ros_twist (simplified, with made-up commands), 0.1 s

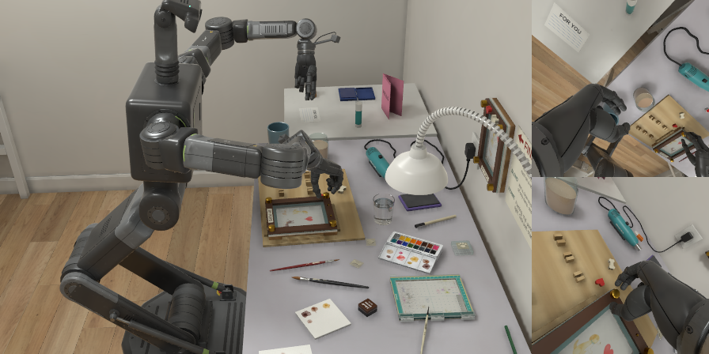R 456 0 62, 0 -1 -100, 82 58 -1, 32, tips 15 23 124, 24 70 125, 6 70 126, -10 41 66, -22 39 60. L 421 401 202, -9 -88 -47, -5 -46 88, 23, tips 15 -27 124, 24 -66 125, 6 -66 125, -10 -40 66, -21 -39 59. Base. Camera 380 -1607 1117, -5 85 -53, 100 3 -5

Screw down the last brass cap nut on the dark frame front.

right_twist: {linear: {x: -0.004, y: -0.006, z: 0.002}, angular: {x: 0.01, y: 0.03, z: 1.08}}
right_gripper: {position: 0.033}
right_thumb: {thumb_x: 0.000, thumb_y: 0.000, thumb_z: 0.000}
right_index: {index_x: 0.000, index_y: 0.000, index_z: 0.000}
right_middle: {middle_x: 0.000, middle_y: 0.000, middle_z: 0.000}
right_ring: {ring_x: 0.000, ring_y: 0.000, ring_z: 0.000}
right_little: {little_x: 0.000, little_y: 0.000, little_z: 0.000}
left_twist: {linear: {x: -0.003, y: -0.001, z: 0.002}, angular: {x: 0.00, y: 0.00, z: 0.00}}
left_gripper: {position: 0.024}
left_thumb: {thumb_x: 0.000, thumb_y: 0.000, thumb_z: 0.000}
left_index: {index_x: 0.000, index_y: 0.000, index_z: 0.000}
left_middle: {middle_x: 0.000, middle_y: 0.000, middle_z: 0.000}
left_ring: {ring_x: 0.000, ring_y: 0.000, ring_z: 0.000}
left_little: {little_x: 0.000, little_y: 0.000, little_z: 0.000}
cmd_vel: {linear: {x: 0.000, y: 0.000}, angular: {z: 0.00}}
